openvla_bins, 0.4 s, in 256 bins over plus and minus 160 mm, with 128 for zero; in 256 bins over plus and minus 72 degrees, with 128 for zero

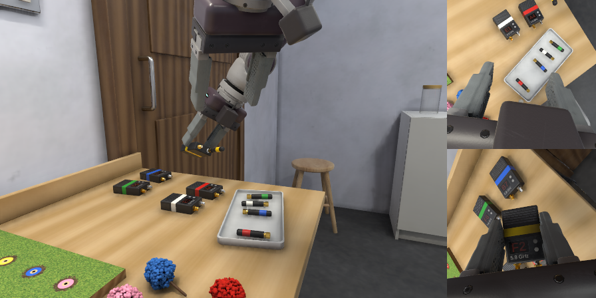R -59 -12 662, -57 76 30, 76 36 54, 44. L 3 -72 392, -15 71 69, 93 -14 35, 67. Camera 228, -1 -98 -22

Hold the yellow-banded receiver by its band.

137 123 112 108 143 137 93 134 140 182 141 130 148 146
